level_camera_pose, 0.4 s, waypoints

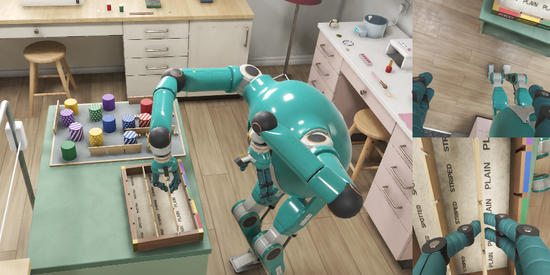R -71 1157 1135, 11 99 3, 96 -12 24, 0, tips 0 -7 145, 12 8 146, -12 8 146. L 208 995 1014, 0 100 1, -43 -1 90, 126, tips 0 75 145, 12 -74 147, -12 -74 147. Base. Camera 1242, 4 63 78, 100 -6 0
R482789534511599503596488524000t500500500i500500500m500500500 L552749504500600501457499590126t500500500i500500500m500500500 B500500500

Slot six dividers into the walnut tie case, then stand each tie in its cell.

R482792534513599502596487524000t500527483i500478488m500478488 L552749503500600500457500590126
